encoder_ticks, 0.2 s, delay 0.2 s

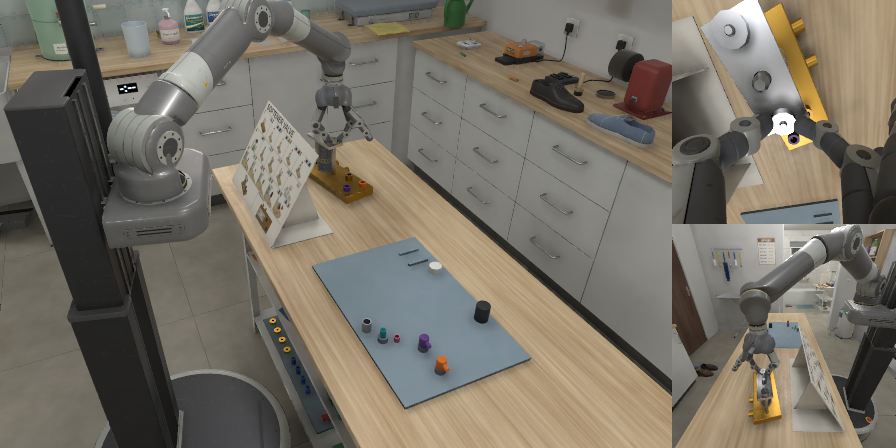R joints -51 59 -5 61 -14 70 28, 532 534 170, 0 0 -100, 100 -3 0, 20, tips 0 -23 175, 30 111 168, 0 20 177, -30 111 168. Torso joints 880. Base. Camera 268 -1061 936, 14 81 -57, 99 -17 0
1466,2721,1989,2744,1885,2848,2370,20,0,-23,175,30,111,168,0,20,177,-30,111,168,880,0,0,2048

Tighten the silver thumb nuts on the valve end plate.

1454,2721,1964,2745,1909,2851,2481,5,0,0,165,30,105,171,0,-16,159,-30,98,175,880,0,0,2048
